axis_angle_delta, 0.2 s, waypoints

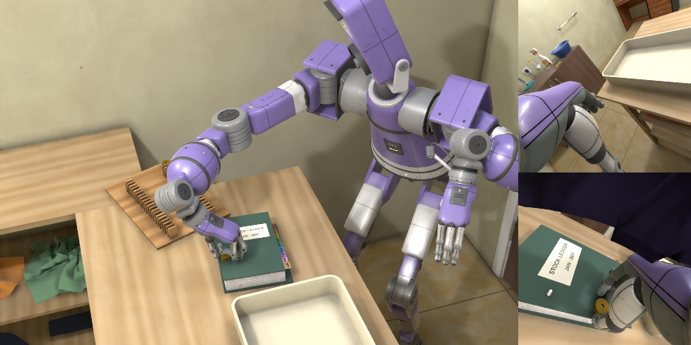R 600 -182 66, 0 1 -100, -48 88 1, 28, tips 15 25 125, 24 68 126, 7 69 126, -10 41 66. L 421 299 205, 0 0 -100, -97 -25 0, 96, tips 15 12 123, 21 -106 124, 4 -106 125, -13 -107 122. Base. Camera 1642 659 1378, -64 -45 -62, -55 83 -4

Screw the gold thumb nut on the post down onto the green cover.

right position: 0.0 -0.1 -0.1; rotation: -0.17 0.01 0.99 4.7; gripper: 1.9; thumb: 0.0 0.5 0.0; index: 0.0 -0.6 0.0; middle: 0.0 -0.6 0.0; ring: 0.0 0.0 0.0
left position: 0.0 0.0 0.0; rotation: -0.97 0.16 -0.16 0.1
